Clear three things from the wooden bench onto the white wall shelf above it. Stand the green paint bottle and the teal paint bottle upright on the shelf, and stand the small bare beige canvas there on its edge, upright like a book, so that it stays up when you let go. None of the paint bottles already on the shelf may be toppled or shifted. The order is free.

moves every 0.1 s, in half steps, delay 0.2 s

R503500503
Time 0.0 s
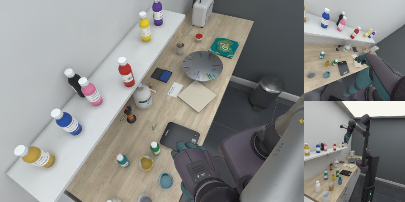C558 R508613268500600500472500596096t515488623i521606624m504606625r487607622l472604602e584580300

hold
Ri501500500r500489501l500498501
Ri502500500m501500500r500458494l502476507
Rm502500500r502436467l506446496
Rm502500500r503448447l507438468
Ri501500500r502475456l504461454
Rl502488462
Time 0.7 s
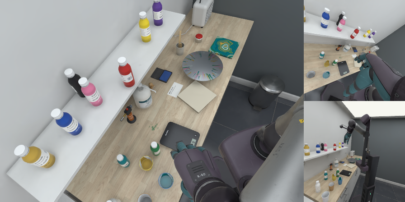C558 R508613268500600500472500596096t515488623i523605624m505606625r488564615l474578609e584580300

hold
Rr500501495l501500494
R505504510r500500498l500500498
R508516521497500500500r500500498
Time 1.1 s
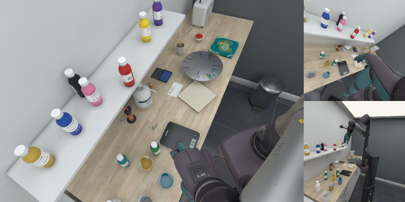C558 R508613268500600500472500596096t515488623i524605624m506606625r490539571l479539562e584580300

R512532543494500497500r500500498
R518550564491498498500r500500498
R520566585490498496500
R525580598487498496500r500501499
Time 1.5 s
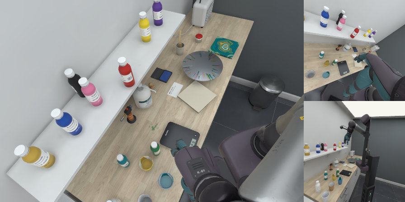C558 R509616271500600499472501596096t515488623i524605624m506606625r490539568l478539560e586579302

R526586606486498495500
R527590608486498495500
R526590609487500494500
R527590608487500494500
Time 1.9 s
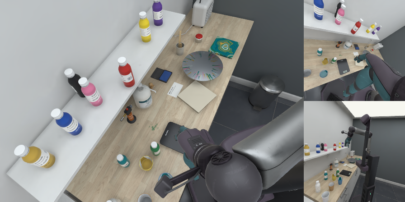C558 R512628285503600492471508595096t515488623i524605624m506606625r490540566l478539560e599578307

R527590608488498495500
R528590609487498496500
R527590610487498496500
R526588609489500498500
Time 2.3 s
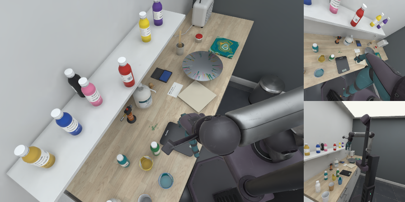C558 R517644303507599484471517594096t515488623i524605624m506606625r490540566l478539560e610578308

R523590609491500498500
R523588609493500499500
R523590609494500500500
R523590609493502502500
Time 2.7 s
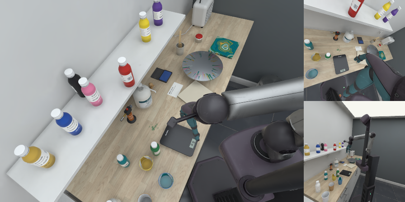C558 R521659321508597477470524592096t515488623i524605624m506606625r490540566l478539560e613578307

R521590608
R520588609496504504500
R517588610500504506500
R517588610502504507500
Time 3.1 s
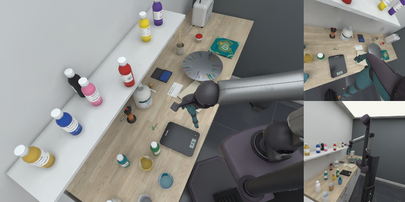C558 R524674339508596473471529591096t515488623i524605624m506606625r490540566l478539560e608578307

R516588608503504508500
R514588610503506511500e404512535
R514588610503506511500
R512586610506506511500
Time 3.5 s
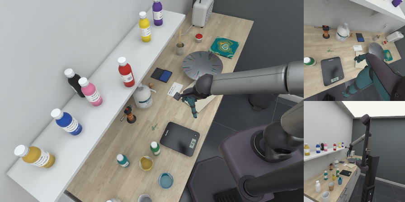C558 R527689357505596472472528592096t515488623i524605624m506606625r490540566l478539560e595578310

R510586611508508512500
R509586610509508514500
R509586610511508515500
R506586610512508516500
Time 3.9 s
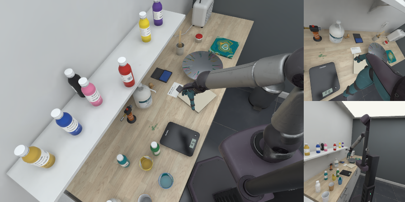C558 R528704375498597474473524593096t515488623i524605624m506606625r490540566l478539560e579582320

R503586607514510518500
R500586608514510521500
R499586606515512522500
R500586608515512522500
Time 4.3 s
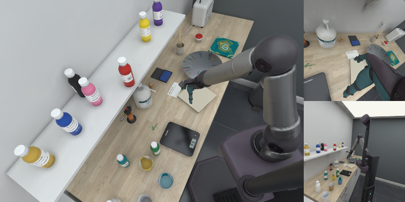C558 R529719395489597480476516596096t515488623i524605624m506606625r490540566l478539560e570590338

R500590602517512520500
R499594596515510519500
R499602582514508518500
R498610568511506515500e476616583
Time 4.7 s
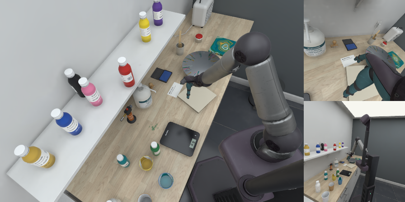C558 R529733413477597490481506598096t515488623i524605624m506606625r490540566l478539560e566603357

R500614548506506511500
R497612530505504507500
R498596514
R500574506
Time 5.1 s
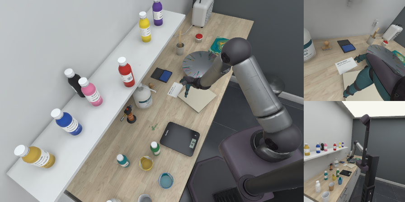C558 R529751426469595497485498599096t515488623i524605624m506606625r490540566l478539560e563621372

R503546500
R501524499
R501508499
hold
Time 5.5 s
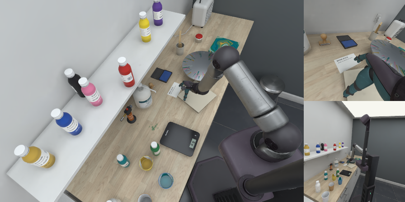C558 R528765428468595498486497599096t515488623i524605624m506606625r490540566l478539560e560634377

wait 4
R504496498
R505496497
hold
hold
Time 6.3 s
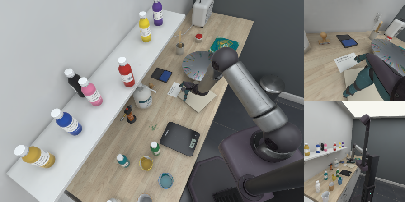C558 R528766428468595499486497599096t515488623i524605624m506606625r490540566l478539560e559635378

hold
R500512500
R499526499
R496540496
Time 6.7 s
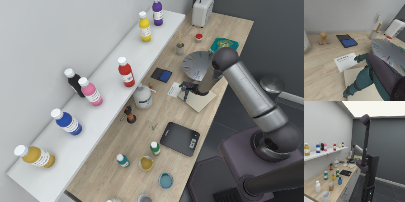C558 R529766428468595499486497599096t515488623i524605624m506606625r490540566l478539560e560635378

R497544495
R512536489
R532524480
R548512473
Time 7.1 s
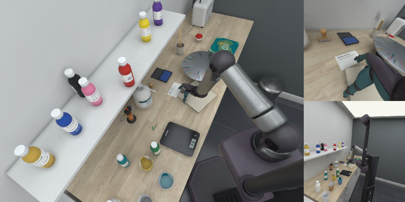C558 R528773428468595498486497599096t515488623i524605624m506606625r490540566l478539560e558640379

R556504470
R561502468
R559500467
R559500467
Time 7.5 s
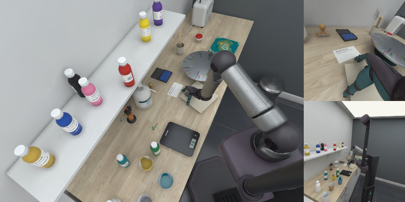C558 R535775424468595499486497599096t515488623i524605624m506607625r490540566l478539560e560642381

R558498469
R561498468e519500509
R559498470e519500509
R552498472m500499500
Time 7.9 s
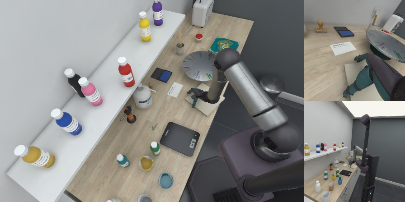C558 R544775418468595499486496599096t515488623i524605624m506607625r490540566l478539560e564641383

R543498476
R527500484
R515500492
hold
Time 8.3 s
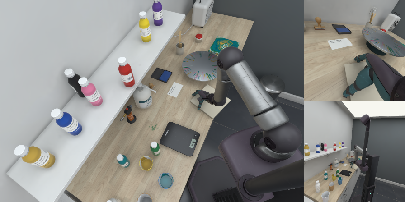C558 R552775414468595499486497599096t515488623i524605624m507606625r490540566l478539560e567641384

Rm499499500
hold
hold
R500482500t500511501i500485501
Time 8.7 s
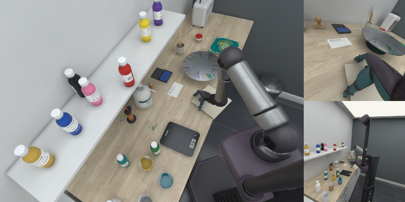C558 R553775414468595499486497599096t515488623i524605624m506606625r490540566l478539560e568641384

R500462500
R504438498499506501500t500513501i500487500
R515428495492512503500t500512500i500490500m501500500
R532436491485522505500t500513500i500489500
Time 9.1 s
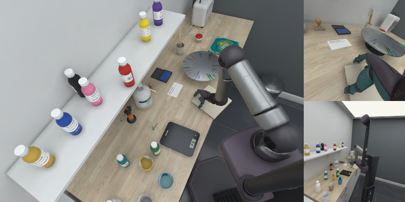C558 R553772414468595499486497599086t515498624i524591626m506606625r490540566l478539560e568639384

R550456486478532507500t500512500i500495500
R561472483475538510500t500505500i500496500
R566480481472540510500t500504500i500498500
R563482481474540511500t501514498i499491499m500490501r500500499l501500499
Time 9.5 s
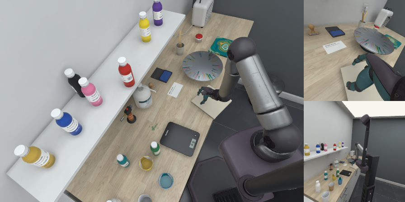C558 R558762412465593495500505600067t515512624i524582625m507606625r490540566l478539560e574627381

R560484481474540511500t500502500i500498500m500495500r500500501l501500500
R557484481474540511500m500488500
R557486481474540511500m500489500r500500501
R556484483474540511500m500488500
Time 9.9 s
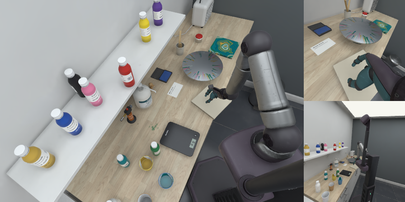C558 R568759409457590490522521595054t516519624i523577625m507599626r490540566l479539559e585621381

R554486482475540513500i500501500m500488500
R550486483475540513500t500506500i500497500m500498500r500500499
R550486483475540513500t501523496i499489499m500492499r500500497l500500498
R549486485475540513500t500503500i500499500m500497500r500500499l500500499
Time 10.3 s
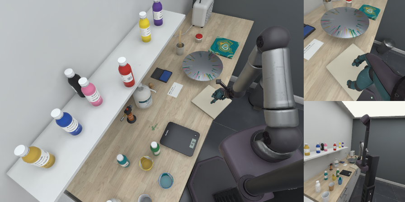C558 R577757406448585489541537583052t515515624i524579625m507585625r490540566l479539560e597617381

R549486485475542513500t500493500i500504500m500495500r500500501l500500501
R547486483477542514500l500500501
R544486483477542514500r500500501
R544486483478540513500
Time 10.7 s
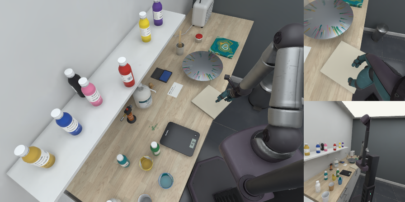C558 R584754403439579491556551566044t515519624i523577625m507580625r490540566l479539559e610614378

R542488484478540513500
R542488484477540514500
R542488484477542514500
R542488484478542515500
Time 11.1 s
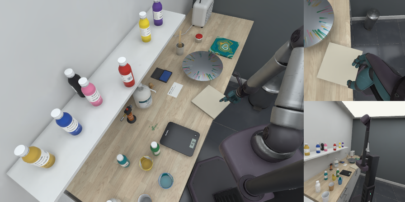C558 R591752401432573497565563544049t515515624i523579625m507579625r490540566l479539560e622612375

R539488484479542514500
R539488484479542514500
R536488484479542514500
R536496484479542514500
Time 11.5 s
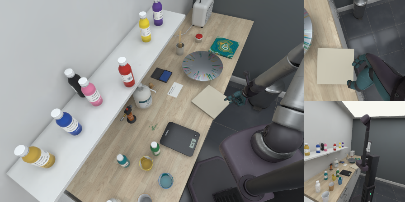C558 R598750399426567505566572519049t515515624i523579625m507579625r490540566l479539560e633612370

R533506484481544515500
R527524484485544516500
R521542486491546516500
R515564486497546516500
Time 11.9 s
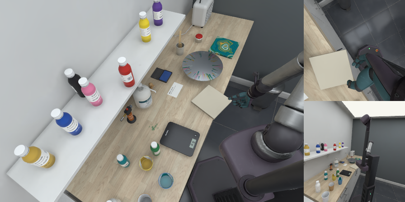C558 R603750397423562517562579494049t515515624i523579625m507579625r490540566l479539560e640612366

R508582488501546514500
R505594488504546514500
R500598492506544514500
R490588499508538515500e583638486
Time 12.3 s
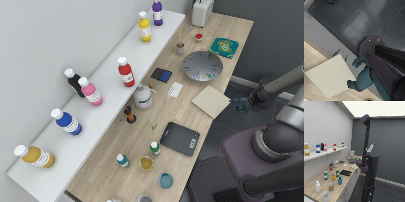C558 R606760396425555536550583477049t515515624i523579625m507579625r490540566l479539560e653623366

R478574510509530516500e566632481
R466550520512520516500e547610480
R460530526512510516500
R460514526512504514500
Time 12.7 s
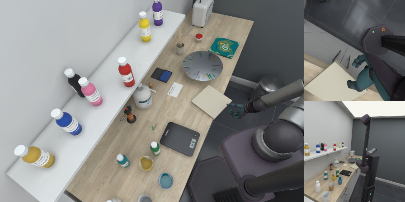C558 R604775397430546554537589472049t515515624i523579625m507579625r490540566l479539560e667646364

R466506526511502512500
R477504514
R488500508
hold
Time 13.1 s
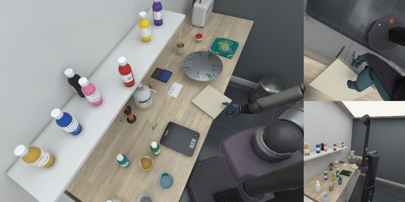C558 R598777402428537559529593477049t515515624i523579625m507579625r490540566l479539560e672659361

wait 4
R497500497
hold
hold
hold
Rt500506500i500495500m500495500
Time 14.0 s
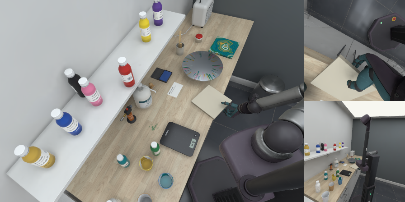C558 R597777403428536559528593477049t515515624i523579625m507579625r490540566l479539560e672661361

hold
Ri500495500m500495500
Rt500504500i500495500m500495500
Rt500503500i500495500m500495500
Rt500503500i500495500m500495500
Rt500503500i500495500m500495500
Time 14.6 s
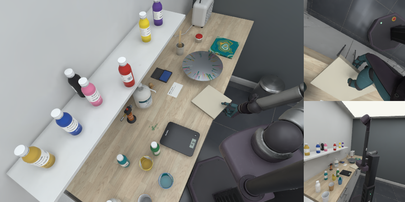C558 R597777403428536559528593477038t515521624i523573625m506573625r490540566l479539560e672661361

Rt500503500i500495500m500495500
Rt499504500i500495500m500495500
Rt499504500i500495500m500495500
Rt500504500i500495500m500495500
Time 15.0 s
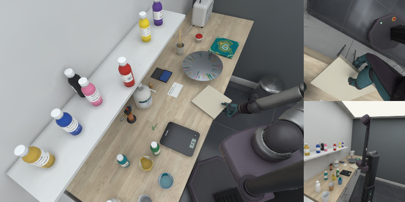C558 R597777403428536559528593477028t516524624i523567625m506567625r490540566l479539560e672661361

Rt500504500i500494500m500494500
Rt500504500i500494500m500494500
Rt500504500i500494500m500494500
Rt500505499i500497499m500498499
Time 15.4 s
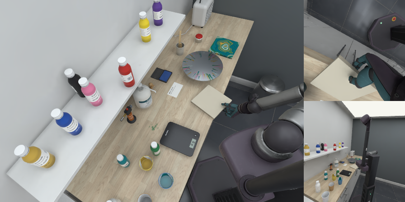C558 R597777403428536559528593477018t515529624i523561626m506561626r490540566l479539560e672661361

Rt501513496i499495497m499495496r500500497l500500498
Rt502521493i498492496m499492495l501500497
Rt502521493i498490496m499491495r500500497
R498498496i498489496m499490495r500500497l501501497
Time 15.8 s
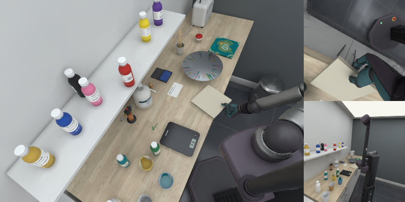C558 R597777403428536559528593477014t515530624i524559626m507559626r490540566l479539559e672661361

R493490483r500500497
R484482470m500490496r500500497l500500498
R476472455r500500497l500500498
R470464444
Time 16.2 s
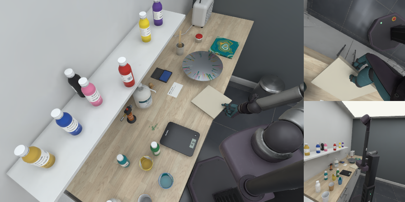C558 R596777403428536559528593477010t515533624i523557625m505558624r490540562l479540555e672661361

R467458438500498500500t502519493m499492496r500501497l500501498
R461452441500496500500
R447444463500488497500
R431432489497478495500m500493498r500501499l500501498
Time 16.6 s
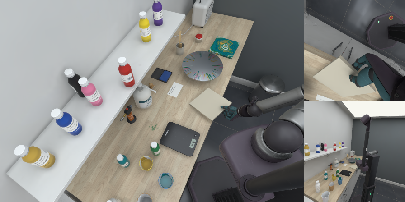C558 R592772394428536559528593477009t515532624i523557625m506556624r490540559l479540553e673658360

R419422516497470492500
R412414532497466489500t502521493i499493498m500494498
R414404536502470486500r499501499
R420394533507474480500
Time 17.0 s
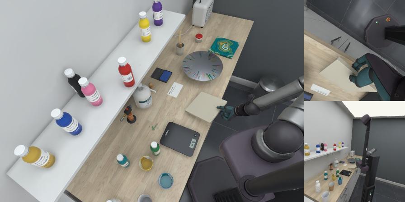C558 R582762391423539551533592479009t515532624i523556624m506556624r490541557l478541551e663646368

R429382525516484474500
R440376519521494468500
R452374511528504466500
R462376506531510466500
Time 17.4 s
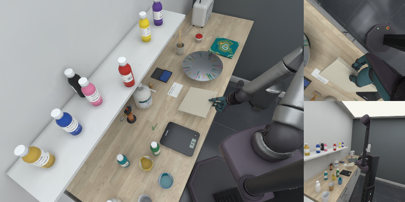C558 R569745397421547540546588487009t515532624i523556625m506556624r490542556l478542551e635619374

R469380502534510468500
R472384502534510471500
R470382500535510473500e401430349
R467378495538510472500
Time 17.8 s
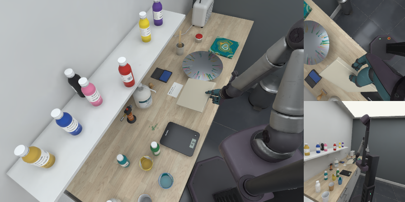C558 R562726399433555550563578498009t515532624i523556625m506556624r490542556l478542551e601593357

R465374488538508472500
R466374481540506474500t501521492m500495498r500501500
R465374476541502475500
R465374474543498476500
